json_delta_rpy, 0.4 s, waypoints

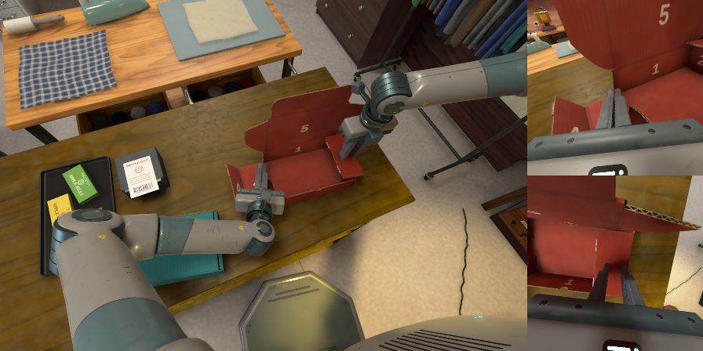R 539 -156 99, 1 0 -100, 7 -100 0, 24. L 568 99 38, 88 -25 -40, -27 -96 1, 2. Base. Camera 214 212 781, 40 -14 -91, -21 -98 5

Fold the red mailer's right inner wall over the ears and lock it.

{"right": {"position": {"x": -0.2, "y": 0.0, "z": 3.8}, "rotation": {"roll": -0.1, "pitch": 0.4, "yaw": 0.0}}, "left": {"position": {"x": 0.2, "y": -0.6, "z": -0.2}, "rotation": {"roll": 0.2, "pitch": -0.2, "yaw": 0.0}, "grip": 0.00}}
